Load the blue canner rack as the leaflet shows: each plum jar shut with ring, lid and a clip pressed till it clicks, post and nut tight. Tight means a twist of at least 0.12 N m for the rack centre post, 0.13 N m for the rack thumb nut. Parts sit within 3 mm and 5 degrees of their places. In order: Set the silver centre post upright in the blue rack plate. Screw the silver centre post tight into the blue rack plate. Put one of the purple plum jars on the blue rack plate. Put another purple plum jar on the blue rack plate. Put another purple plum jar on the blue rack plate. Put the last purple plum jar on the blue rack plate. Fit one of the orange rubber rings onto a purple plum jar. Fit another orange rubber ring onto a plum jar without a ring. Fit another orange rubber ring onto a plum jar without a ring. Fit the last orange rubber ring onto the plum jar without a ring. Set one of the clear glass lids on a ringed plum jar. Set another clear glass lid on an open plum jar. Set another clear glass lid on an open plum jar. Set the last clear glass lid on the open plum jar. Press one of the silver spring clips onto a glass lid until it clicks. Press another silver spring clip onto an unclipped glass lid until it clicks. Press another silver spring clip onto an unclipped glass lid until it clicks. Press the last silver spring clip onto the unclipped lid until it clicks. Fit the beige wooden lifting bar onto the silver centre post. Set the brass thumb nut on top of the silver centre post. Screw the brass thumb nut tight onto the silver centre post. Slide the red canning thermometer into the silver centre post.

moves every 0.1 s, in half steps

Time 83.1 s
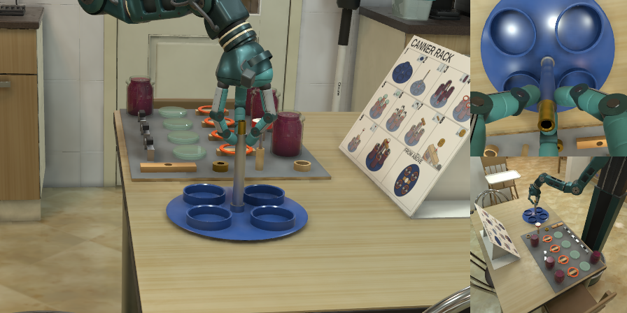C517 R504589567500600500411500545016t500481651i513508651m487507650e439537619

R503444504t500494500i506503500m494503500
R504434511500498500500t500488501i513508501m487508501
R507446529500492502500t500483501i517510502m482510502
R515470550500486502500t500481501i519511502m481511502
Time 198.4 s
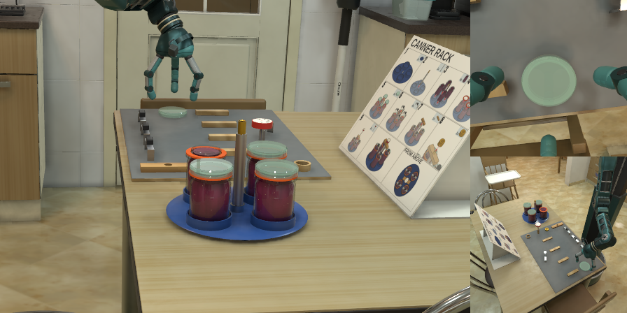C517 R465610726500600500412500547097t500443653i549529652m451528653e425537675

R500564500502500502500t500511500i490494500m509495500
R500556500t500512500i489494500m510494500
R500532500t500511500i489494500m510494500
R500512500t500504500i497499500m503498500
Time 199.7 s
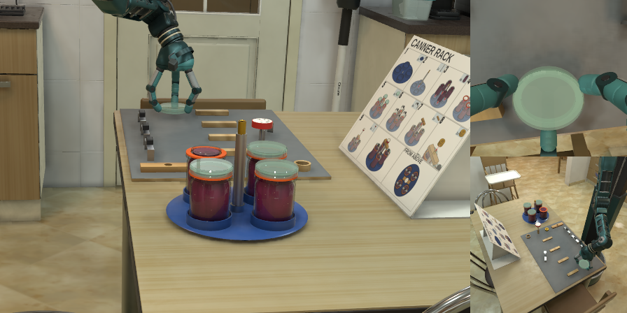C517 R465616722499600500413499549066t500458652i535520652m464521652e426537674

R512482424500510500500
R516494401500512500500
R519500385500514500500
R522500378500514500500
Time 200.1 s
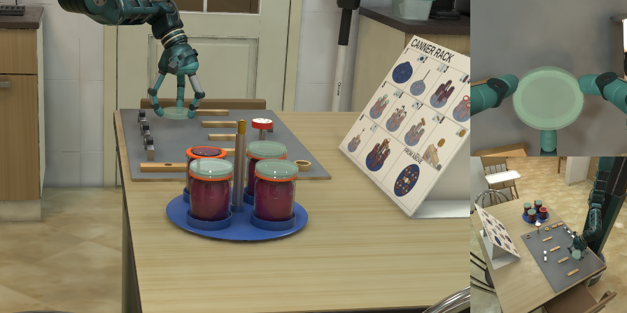C517 R469614700499600501418499557066t500459652i535520652m464521652e421543657

R521500374500516500500
R521502374498516498500
R521502374498516498500
R521500374498514498500
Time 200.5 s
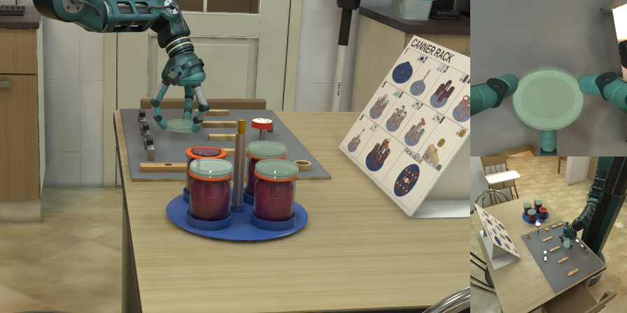C517 R474614673499600501425499566066t500459652i535520652m464521652e413544643

R521498374498514498500
R521498374498516498500
R523494374498516498500
R523490374498516500500
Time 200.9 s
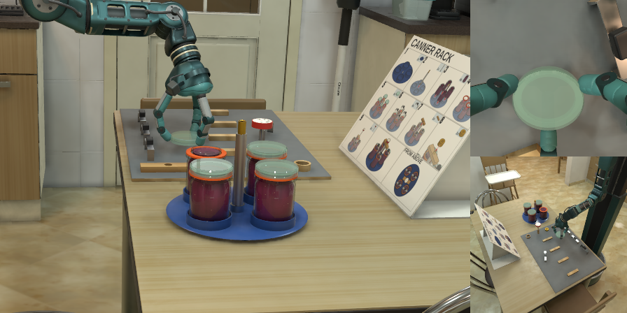C517 R478614646499600501433499574066t500459652i535520652m464521652e405544639

R522480378498516500500
R522472378498514498500
R523460380498514498500
R523450384498514498500
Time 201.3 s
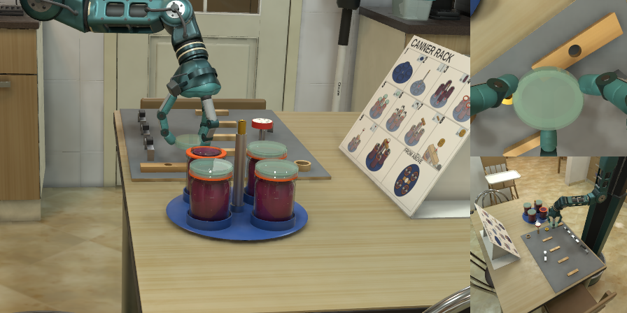C517 R482607620499600502442498581066t500459652i535520652m464521652e406544642

R524440388498514498500i483489495m517489495
R522434390498514500500i483489495m517489495
R522438390498512500500i483488495m517489495
R521450392498512500500i483488495m517489495
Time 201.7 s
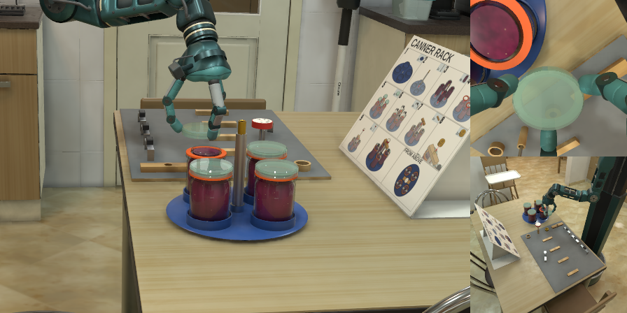C517 R487594596500600502450499587066t500459652i535520652m464521652e417544640

R517468403498512500500i483488495m517489495
R513482418498510500500i483488495m517489495
R509492441498508500500i483488495m517489495
R507496462i483488495m517489495
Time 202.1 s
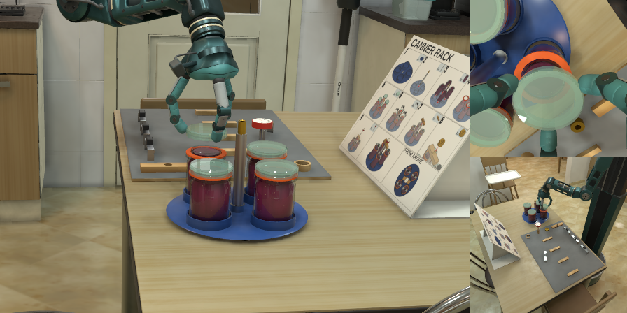C517 R489591580500600501456499590066t500459652i535520652m464521652e427543632

R505498481498502500500i483488495m517489495
Ri483488495m517489495
Ri483488495m517489495
Ri483488495m517489495
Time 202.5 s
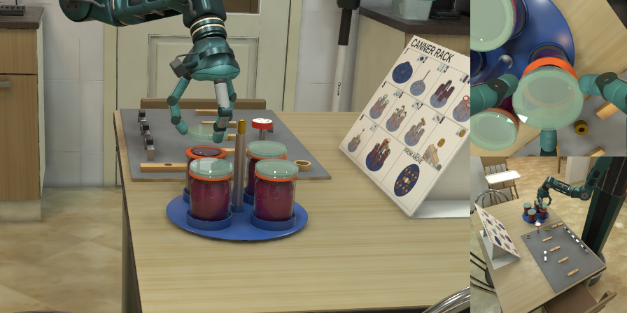C517 R490590579500600501457499590066t500459652i535520652m464521652e428542631

Ri483488495m517489495
Ri483488495m517489495
R500506502i483488495m517489495
R498520502i483488495m517488495
R498526502i483488495m517488495
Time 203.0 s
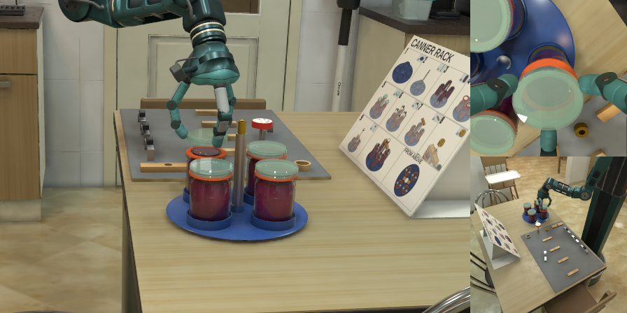C517 R490593579499600501457499590066t500459652i535520652m464521652e428542631

R498524500498500498500i483488495m517488495
R500518500i483488495m517488495
R500514500i483488495m517488495
R500510500i483488495m517488495
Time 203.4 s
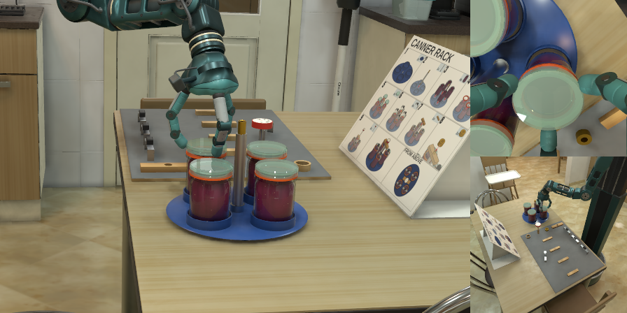C517 R490597579500600500456500590066t500459652i535520652m464521652e427543632

R500508500i483488495m517488495
Ri483488495m517488495
Ri483488495m517488495
Ri483487495m517488495
Ri483487495m517488495
Ri483487495m517488495
R500502500t500507499i491493498m509494498
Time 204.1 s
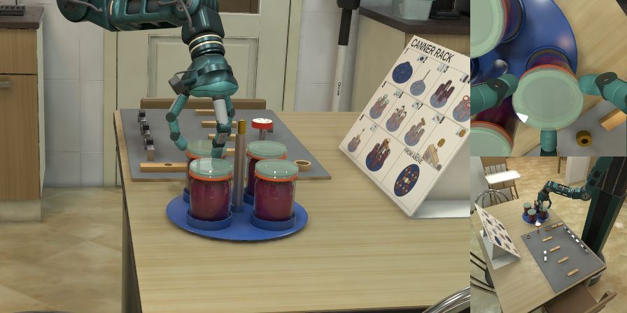C517 R490598579500600500457500590066t500458652i535520652m464521652e427543632

R500502500500502500500t500501500i500500501m501500500
R500500500t500499500i501500500m499500500
R500500500500500500500t500499500i501501500m499501500
R500490500500498500500t500498500i501501500m498501500
